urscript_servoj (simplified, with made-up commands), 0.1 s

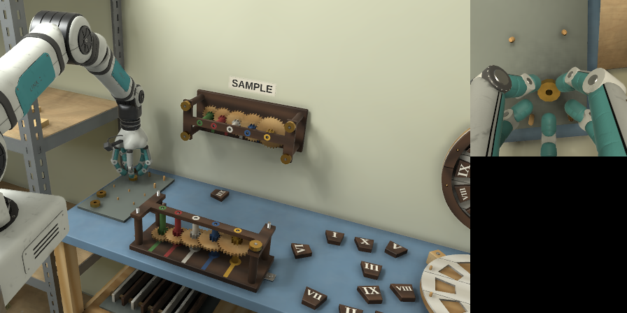R joints 0 65 64 0 52 -14, 738 -4 47, 0 0 -100, 97 24 0, 38, tips 0 -27 146, 25 -8 146, 16 22 146, -16 22 147, -25 -9 146. Torso joints 778. Base. Camera -422 -462 688, 90 10 -43, 14 -99 6
servoj([0.0074, 1.1282, 1.1137, 0.0038, 0.8993, -0.2498])
rq_move(193)
set_thumb([0.000, -0.027, 0.146])
set_index([0.025, -0.008, 0.146])
set_middle([0.016, 0.022, 0.146])
set_ring([-0.016, 0.022, 0.147])
set_little([-0.025, -0.009, 0.146])
set_torso([0.778])
set_base([0.000, 0.000, 0.0000])

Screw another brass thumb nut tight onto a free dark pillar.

servoj([0.0074, 1.1466, 1.1026, 0.0037, 0.8920, -0.2497])
set_middle([0.017, 0.021, 0.146])
set_ring([-0.015, 0.022, 0.147])
